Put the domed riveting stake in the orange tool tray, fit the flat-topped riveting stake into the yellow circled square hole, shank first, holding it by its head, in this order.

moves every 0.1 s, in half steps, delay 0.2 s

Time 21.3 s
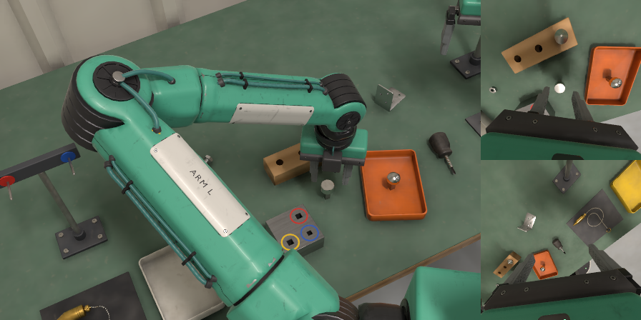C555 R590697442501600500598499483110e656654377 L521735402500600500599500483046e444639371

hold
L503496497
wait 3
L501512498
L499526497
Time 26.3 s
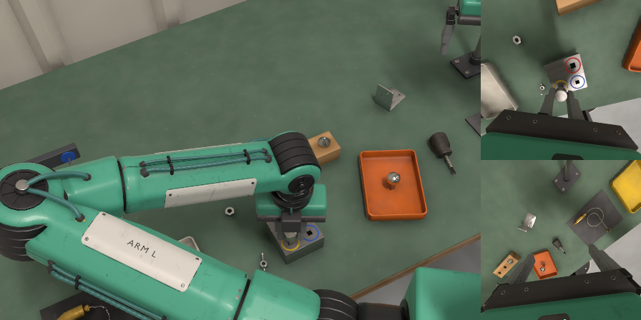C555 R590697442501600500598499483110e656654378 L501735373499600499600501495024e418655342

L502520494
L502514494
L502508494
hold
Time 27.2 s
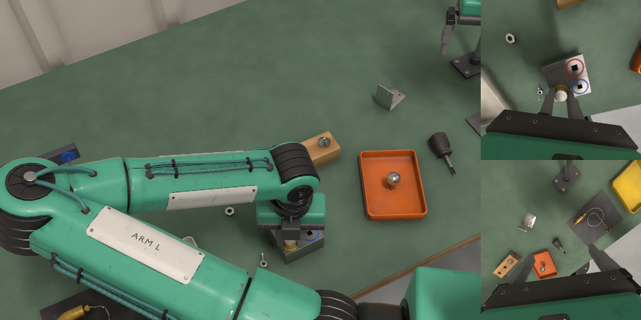C555 R590697442501600500598499483110e656654377 L502741373500600499600500495032e419656344

hold
L502482501
L502458501
L503436499
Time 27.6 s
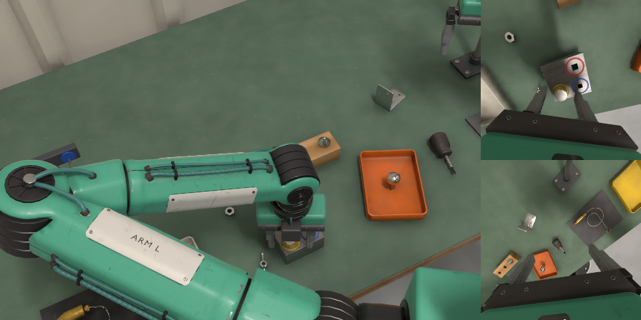C555 R590697442501600500598499483110e656654377 L502739373500600499600500495056e419656344

L501422496e492492479
L501422496e497492484
L501434496
L501454496
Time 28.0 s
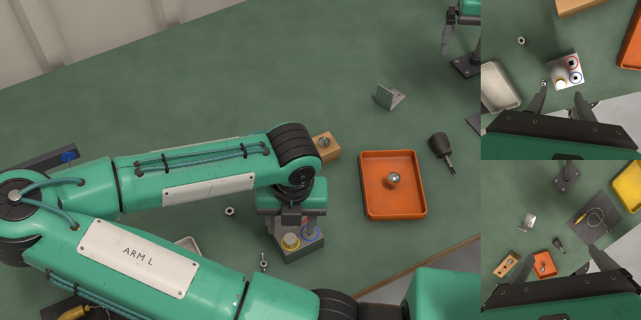C555 R590697442501600500598499483110e656654377 L502726373500600499600500495056e417655340

L501478498
L501494498
hold
hold
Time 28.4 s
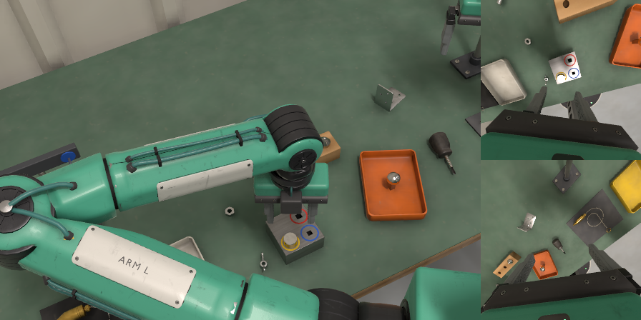C555 R590697442501600500598499483110e656654378 L502718373500600499600500495056e417654337

hold
hold
hold
hold
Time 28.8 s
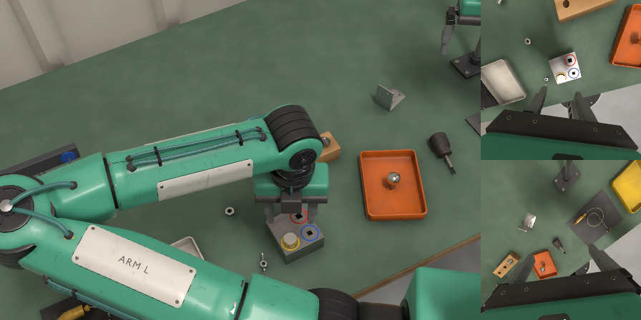C555 R590697442501600500598499483110e656654378 L502718373500600499600500495056e417653338

hold
hold
hold
hold
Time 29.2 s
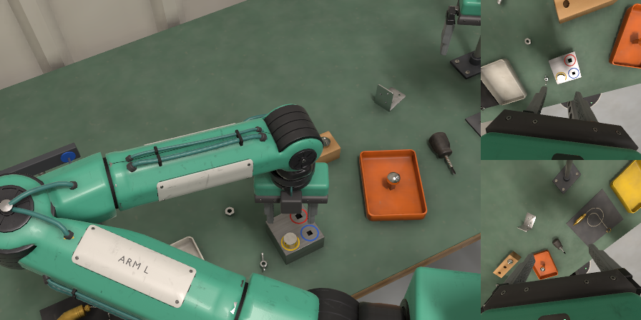C555 R590697442501600500598499483110e656654378 L502718373500600499600500495056e417653338

done
